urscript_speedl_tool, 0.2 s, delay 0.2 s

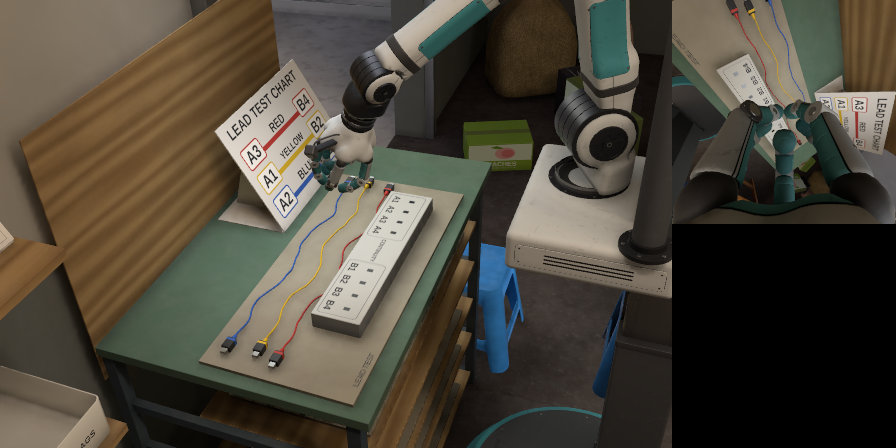R -66 777 1233, -36 91 23, 21 -16 97, 24, tips 0 -14 147, 14 -5 147, 14 19 147, 13 -17 93, -23 -7 147. Base. Camera 1122, -4 58 81, 100 8 0

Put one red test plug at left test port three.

speedl(in_tool([-0.082, 0.115, 0.101, -0.17, -0.27, -1.22]), a=5)
rq_move(217)
set_thumb([0.000, 0.000, 0.000])
set_index([0.000, 0.000, 0.000])
set_middle([0.000, 0.000, 0.000])
set_ring([0.000, 0.000, 0.000])
set_little([0.000, 0.000, 0.000])
set_base([0.000, 0.000, 0.00])
